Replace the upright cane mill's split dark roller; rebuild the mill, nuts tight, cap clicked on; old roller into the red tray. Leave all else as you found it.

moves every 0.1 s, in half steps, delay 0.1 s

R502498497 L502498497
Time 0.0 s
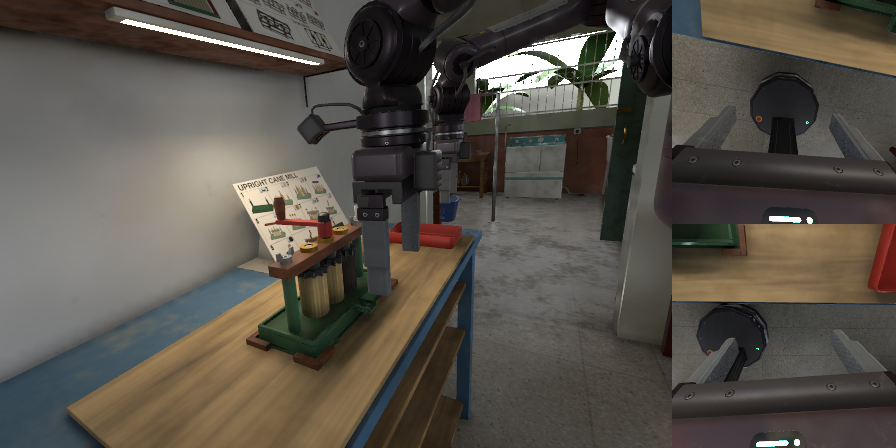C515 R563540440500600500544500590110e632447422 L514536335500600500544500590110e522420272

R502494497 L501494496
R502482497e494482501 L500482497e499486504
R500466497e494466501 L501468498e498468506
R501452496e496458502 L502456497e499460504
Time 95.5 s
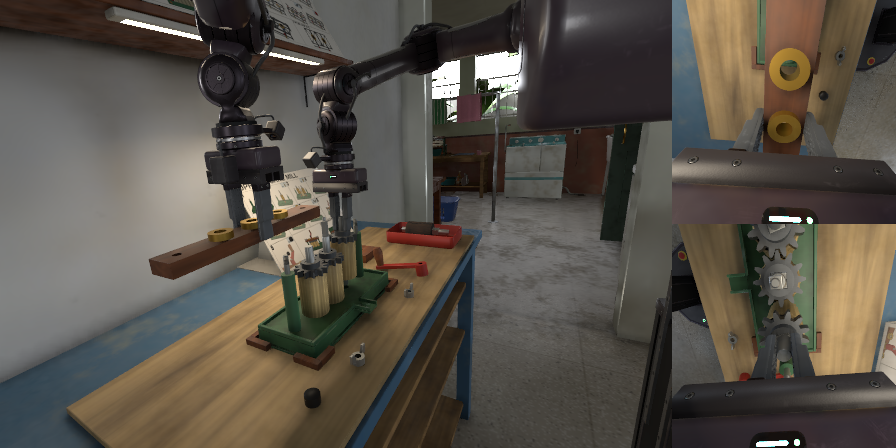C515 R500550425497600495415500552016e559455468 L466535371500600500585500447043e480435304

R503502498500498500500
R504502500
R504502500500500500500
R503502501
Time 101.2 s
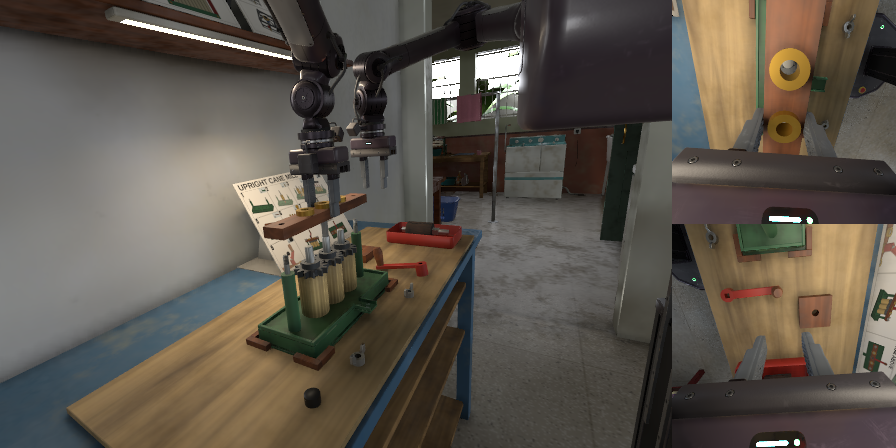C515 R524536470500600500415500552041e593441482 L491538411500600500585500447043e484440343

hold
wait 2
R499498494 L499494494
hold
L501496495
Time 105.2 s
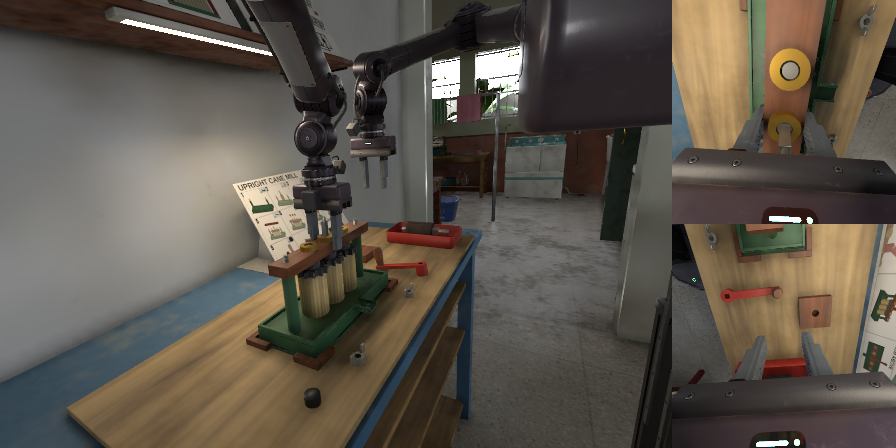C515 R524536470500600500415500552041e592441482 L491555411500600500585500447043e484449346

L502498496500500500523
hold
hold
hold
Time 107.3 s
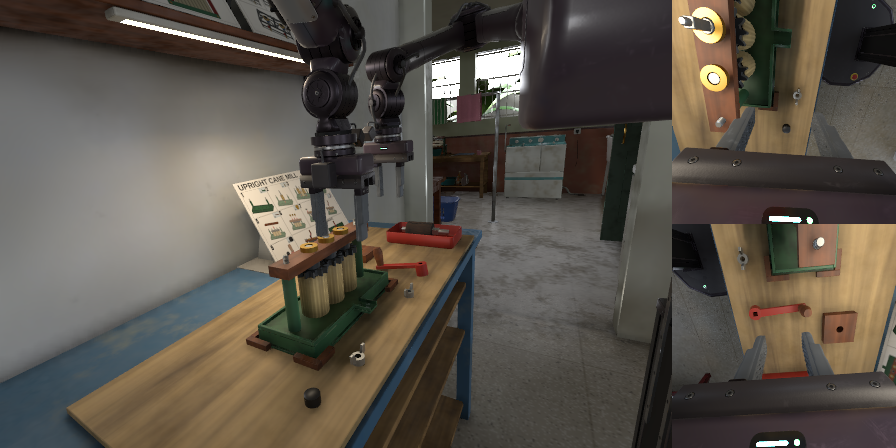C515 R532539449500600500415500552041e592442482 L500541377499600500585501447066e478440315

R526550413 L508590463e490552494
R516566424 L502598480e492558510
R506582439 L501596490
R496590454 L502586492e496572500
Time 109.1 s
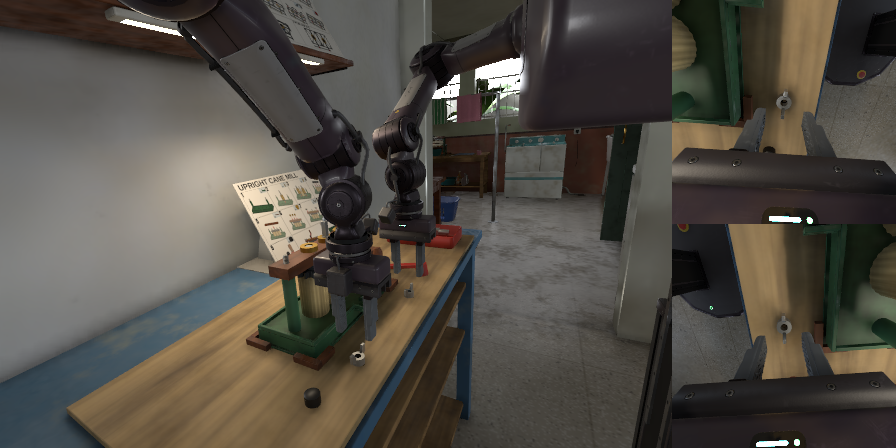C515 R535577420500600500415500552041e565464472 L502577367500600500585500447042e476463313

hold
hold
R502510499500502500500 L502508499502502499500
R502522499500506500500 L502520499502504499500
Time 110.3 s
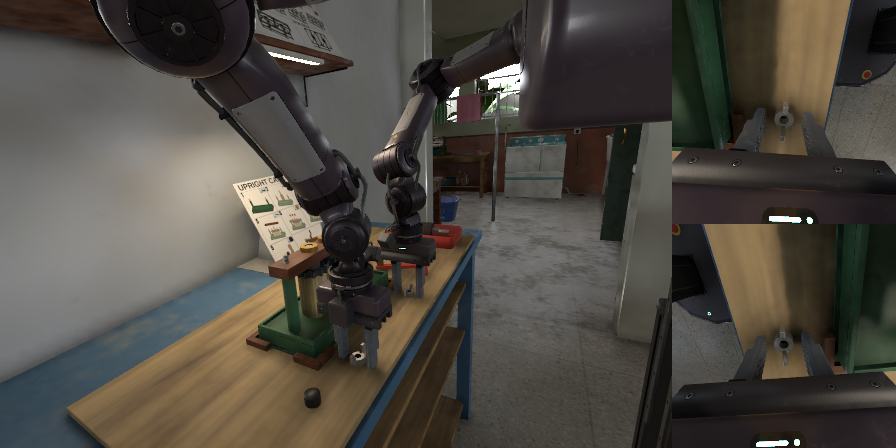C515 R535590420501600500417501556041e564473470 L502590367500600500583500444042e478473314

hold
R502500499500500500460 L502500499500500500460
R502498499 L502498499500500500460
L502498499500500500460
L502498499500500500460
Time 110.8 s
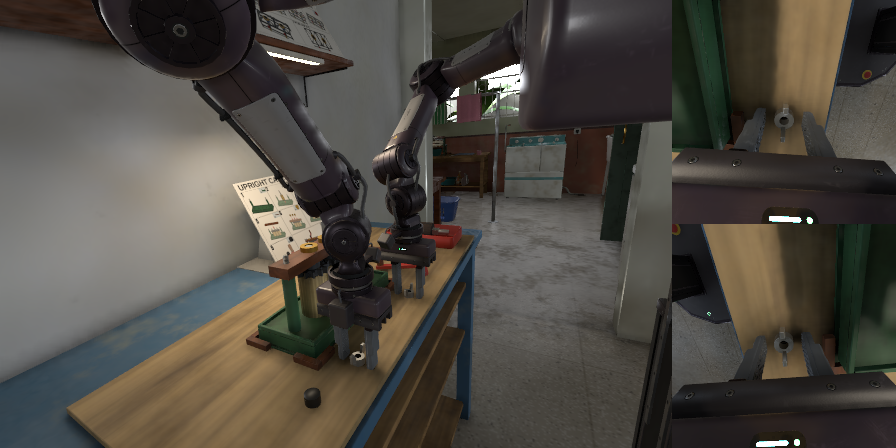C515 R534590420501600500417501556032e564473470 L502590367500600500583500444033e478473314

hold
hold
hold
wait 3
R502486499 L502484499
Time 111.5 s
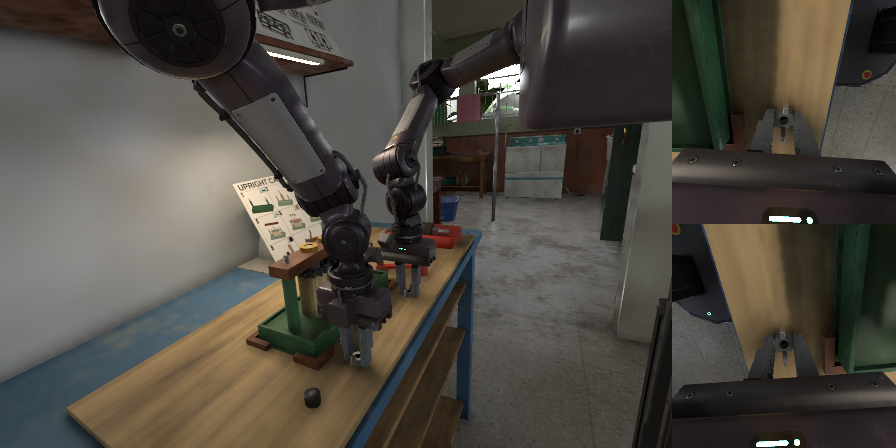C515 R534590420501600500417501556021e564473470 L502590367500600500583500444021e478473314

R502468499 L502466499
R502440499 L502440499
R502414499500498500500 L502414499500498500500
R502400499500496500500e512440516 L502400499e497444483
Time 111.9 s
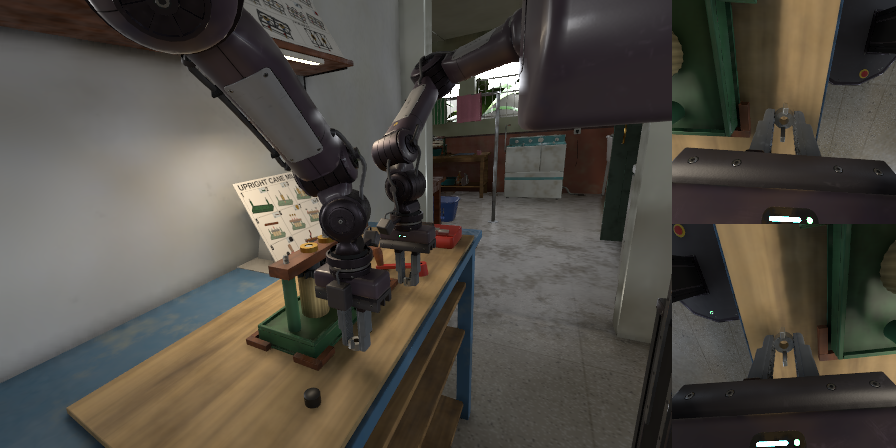C515 R534580420500600500417500556021e566469472 L502580367500600501583500445021e477469312

R502394499500496500500e513434514 L502394499498498501500e495438484
R501392502e518436510 L500390500498496501500e500442484
R498394504502498499500e518440508 L497392502e502444483
R479402515502496499500e515444503 L479402515e503448489
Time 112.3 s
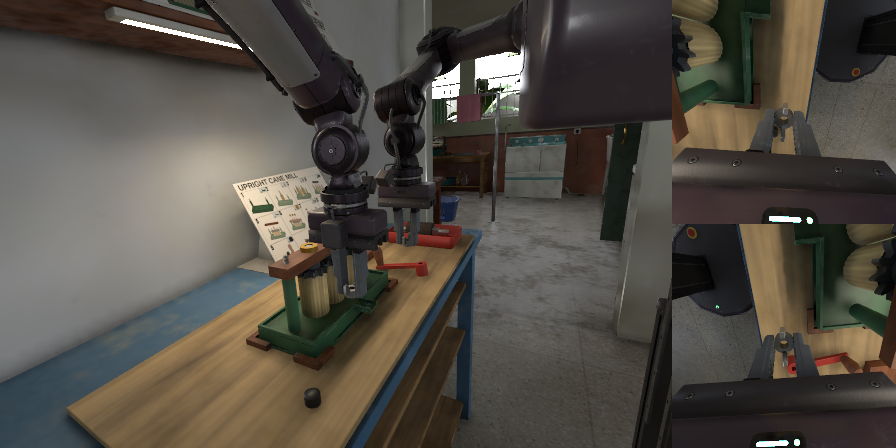C515 R534557420500600500416500554021e570455475 L501556367500600500585500447021e476456307

R456418528e512452500 L454418529499498498500e503456498
R431448545e500470496 L430450543e503472517
R417478553e487486489 L416478554e498486536
R417494553e479494487 L416494554
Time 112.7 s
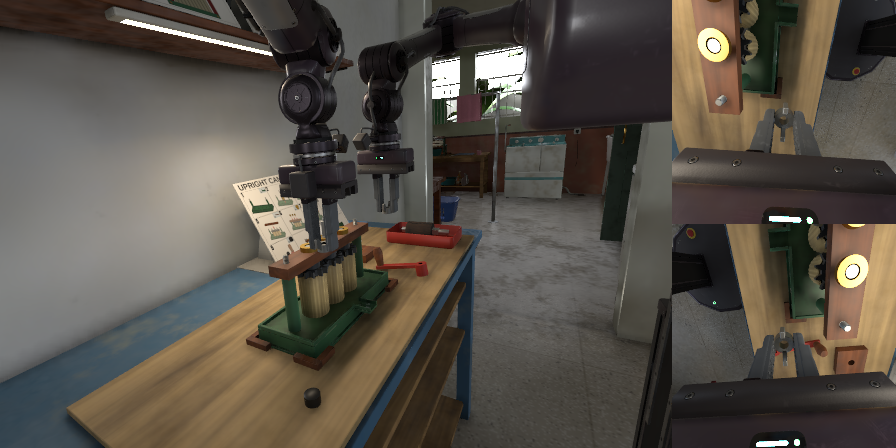C515 R523542428500600500415500553021e572445475 L490542374501600500585499447021e477447306

R428502547 L428502547
R454506532 L453506530
R477508516 L474508515
R491510505 L491510505
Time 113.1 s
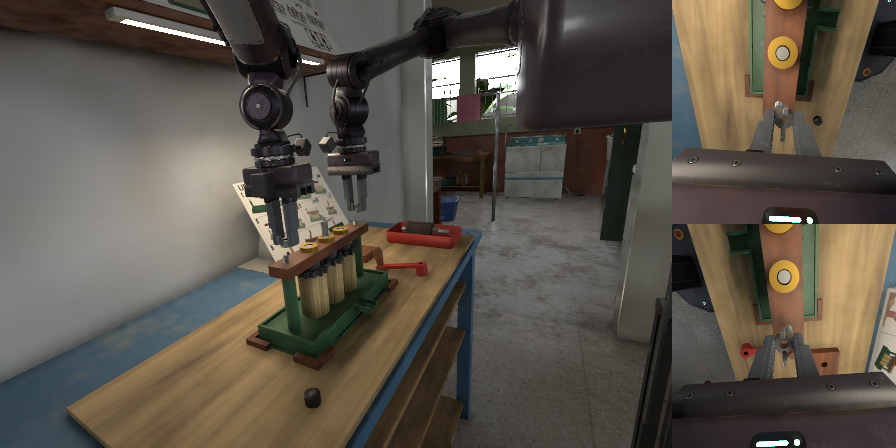C515 R508543437501600500415501553021e567445472 L475543384501600500585499447021e477447315

R498512501 L498512501
R500514500 L500514500
R500512500 L500512500
R502506499 L502506499
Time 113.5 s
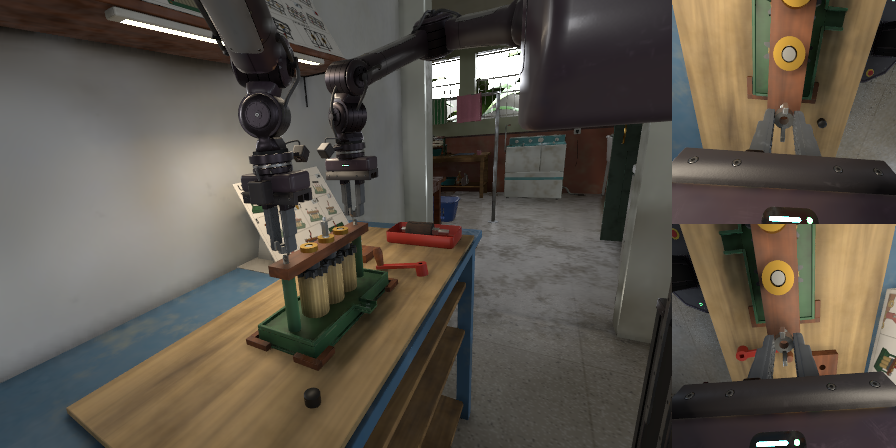C515 R508546438500600500415500553021e566447472 L474546384501600500585499447021e477448316

hold
L503498498
hold
hold
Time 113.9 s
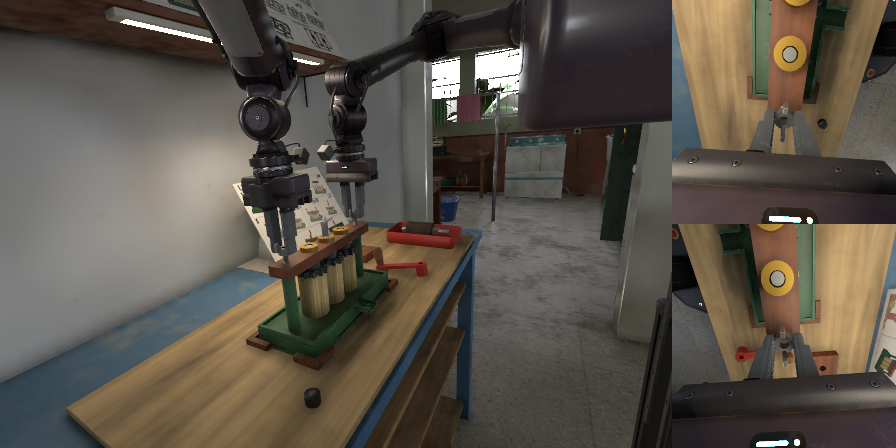C515 R508546437500600500415500553021e566447472 L474546384500600500585500447021e477449316

hold
R502502499 L503502501
R502504499 L503504501
R503508501 L502506499501500502500
R504508500498498501500 L502508499
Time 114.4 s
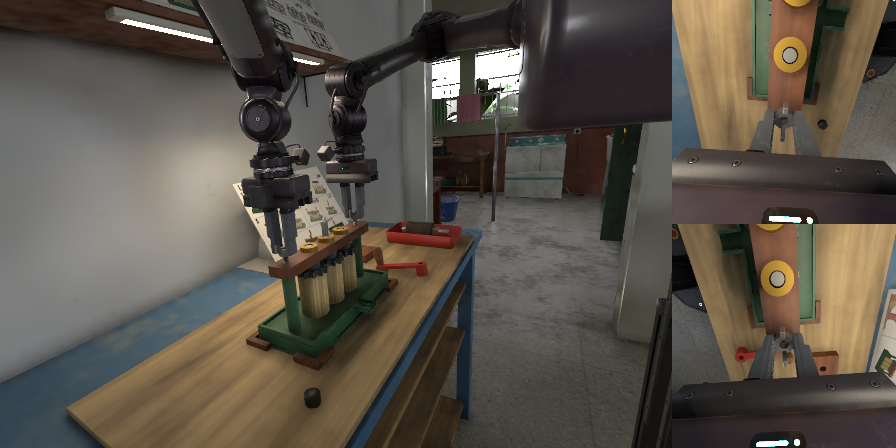C515 R507547438500600500415500553021e566448472 L474547384501600500585500447021e477449316

R502510499 L502510499
R502508499500500500500 L502508499
L502504499
hold
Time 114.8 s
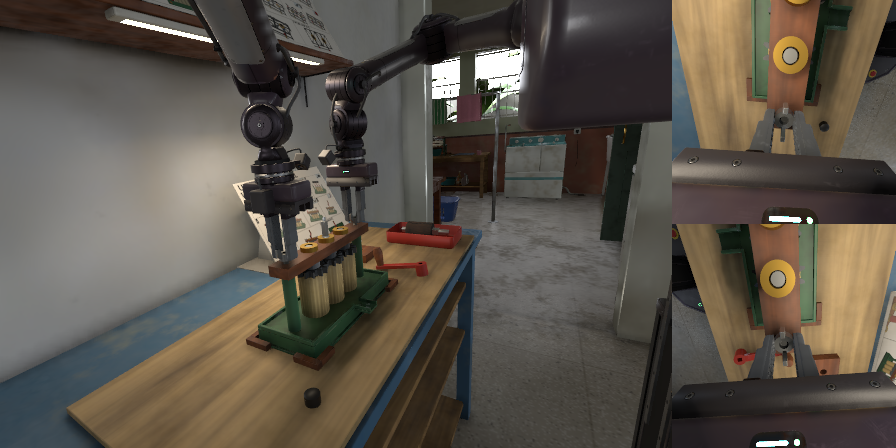C515 R508549437500600500415500552021e566449472 L474549384500600500585500447021e477450316

hold
R502498499500500500525 L502498499500500500525
hold
hold
hold
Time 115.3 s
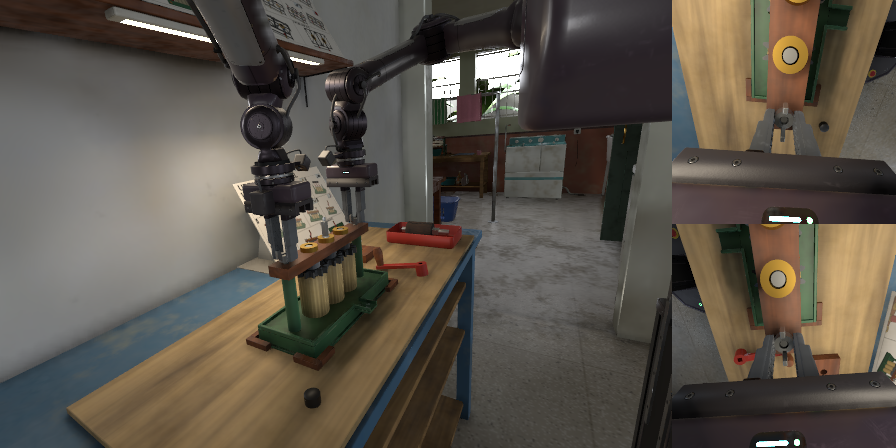C515 R508549437500600500415500552021e566449472 L474549384500600500585500447033e477450316

hold
hold
hold
hold
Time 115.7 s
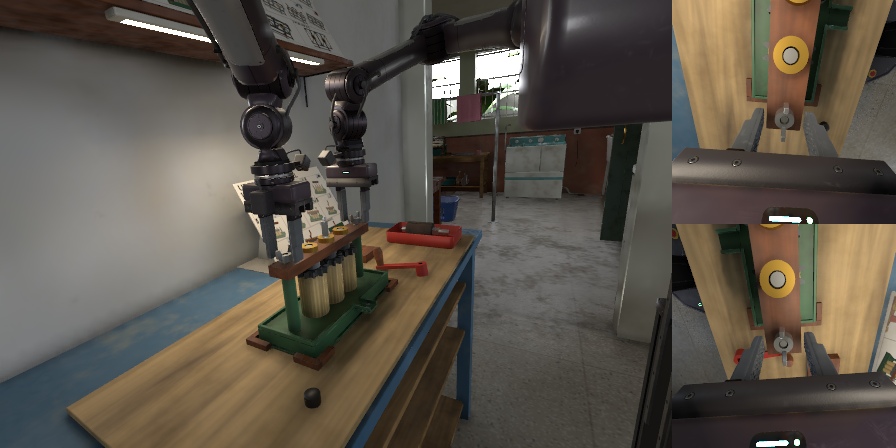C515 R508549438500600500415500552046e566449472 L474549384500600500585500447046e477450316

R507500500 L507498500
R516500500 L516500500
R520500502 L520500502
R517498509 L518498508
R520498511 L520498511
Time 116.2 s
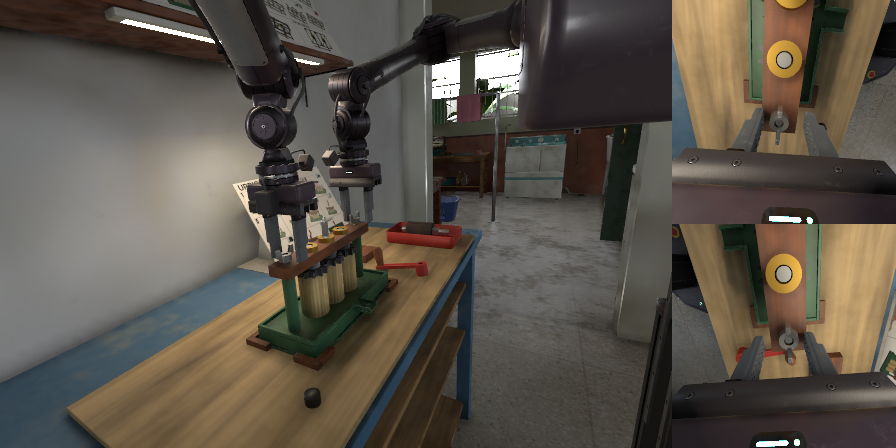C515 R510549438500600500415500552046e567449473 L476549384500600500585500447046e477450316

R529498511 L529500511
R536498502 L538498501
R537498488e513496506 L537498488e500496500
R529498474 L529498474
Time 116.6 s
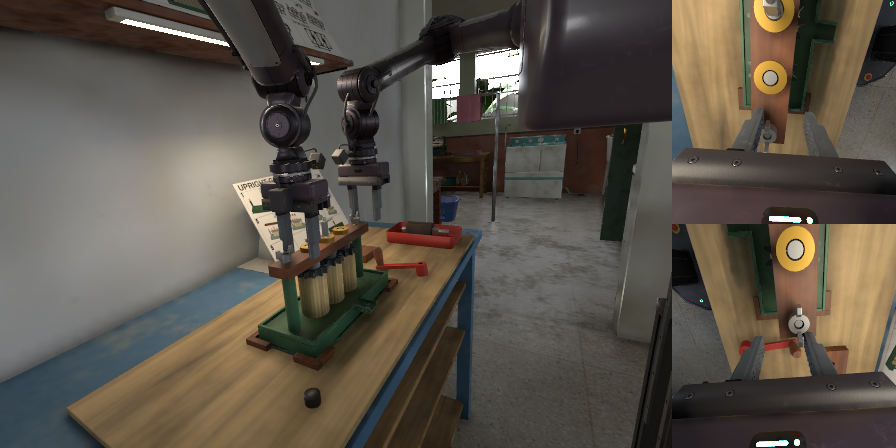C515 R515549440500600500415500552046e572449476 L482549386500600500585500447046e477451319

R518498464 L518498464
R506498459 L505500460
R492498463 L492500463
R482500469500500500500 L483500466
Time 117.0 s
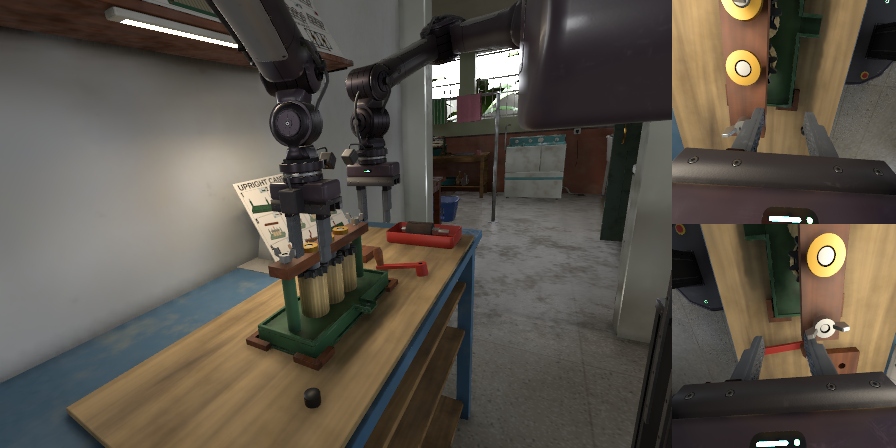C515 R519549434500600500415500552046e571449476 L486549381500600500585500447046e476450313

R477500469 L477498469
R472498477 L472498479
R466498490 L466498494
R466498509 L466500509
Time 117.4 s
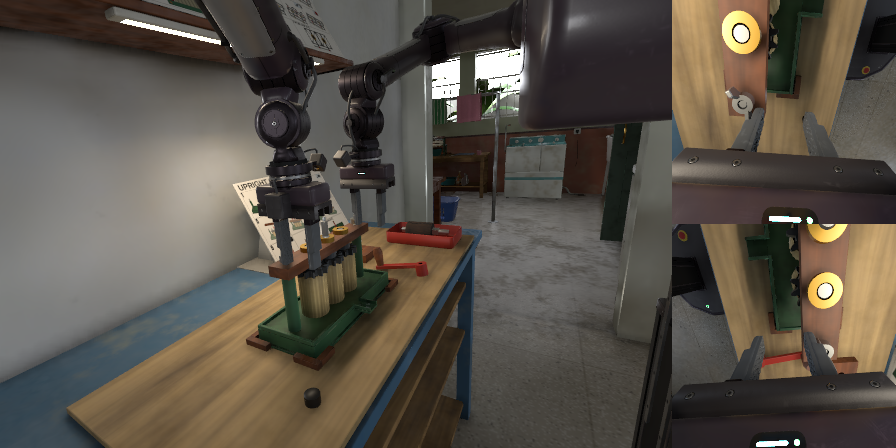C515 R515549428500600500415500552046e565450472 L481549375500600500585500447045e477450307

R468498521 L470500520
R479498531 L480500530
R495500535e511490507 L495498535
R510500536 L511498535e501494541
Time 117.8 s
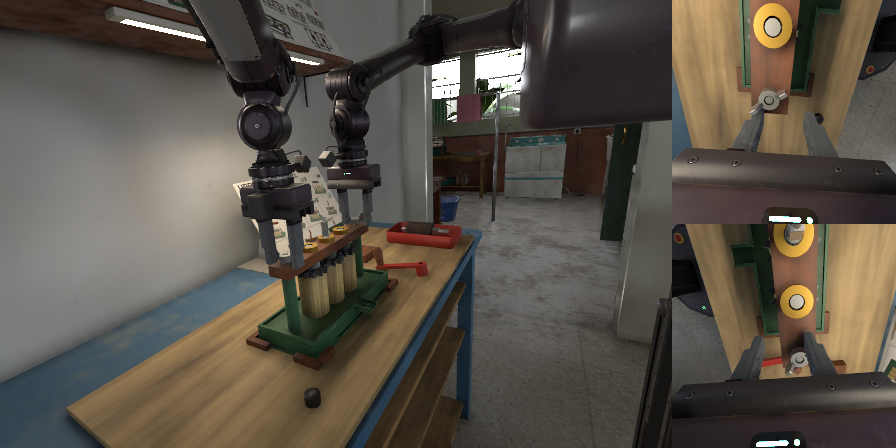C515 R508549432500600500415501552046e564449471 L474549379500600500585500447045e477451312

R519498533 L519496533e502494538
R528498528 L526496529e500506528
R533498525 L533498525e501508525
R537498511 L537498511
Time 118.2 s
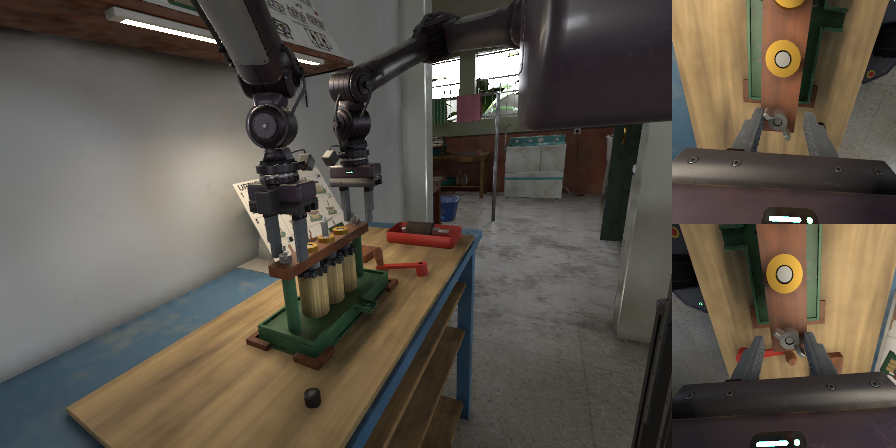C515 R510549438500600500415500552046e568448473 L477549385500600500585500448046e477450317

R539498496 L538498494
R535498480 L533498478
R527500468 L527500468
R515500463 L515500463
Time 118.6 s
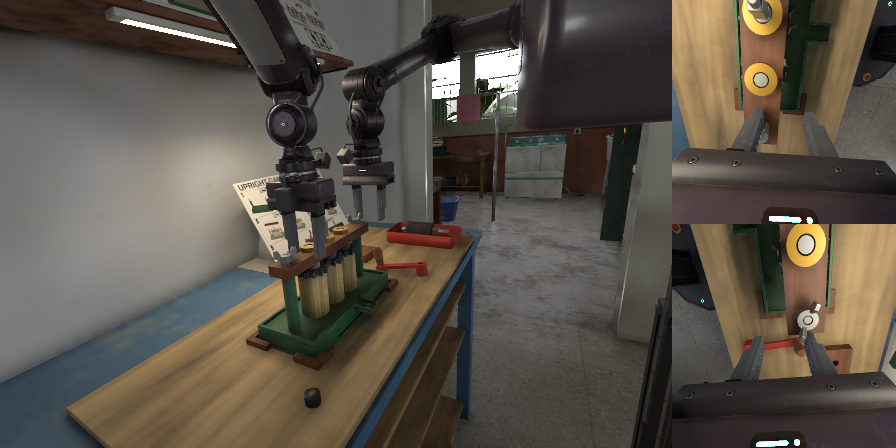C515 R518549438500600500415500552046e573448476 L485549384500600500585500447046e476451316

R499498463 L498498464
R486498464 L484498465
R479498468 L481500467
R474498471 L477500472
